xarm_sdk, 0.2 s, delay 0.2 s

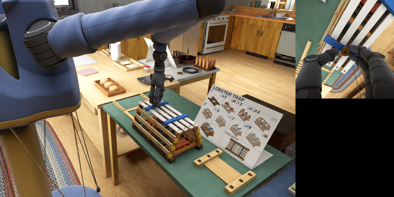R 600 -95 982, -2 -1 -100, -75 -66 3, 30, tips 0 -27 176, 15 25 178, -15 25 178. Camera 96 -1127 1575, 35 82 -45, 92 -39 1
arm.set_servo_cartesian([599.7, -94.7, 981.5, 178.5, 0.2, -48.8])
arm.set_gripper_position(166)
arm.move_thumb(0.0, -27.1, 176.2)
arm.move_index(15.2, 25.2, 177.5)
arm.move_middle(-15.2, 25.2, 178.1)

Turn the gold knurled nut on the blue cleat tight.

arm.set_servo_cartesian([598.0, -94.0, 981.6, 178.5, 0.0, -2.1])
arm.move_thumb(0.0, -27.2, 176.2)
arm.move_index(15.2, 24.7, 177.5)
arm.move_middle(-15.2, 25.2, 178.2)
